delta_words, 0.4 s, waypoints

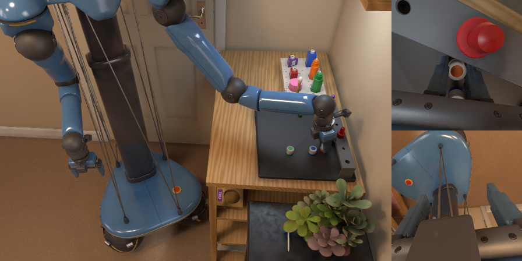R -490 1094 822, -4 99 13, -100 -3 -6, 94. L 447 976 829, 25 97 4, 15 0 -99, 27. Base. Camera 1821, -3 72 69, 100 5 0

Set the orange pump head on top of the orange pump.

R right 0 L up 1 tipaway 0 open 14
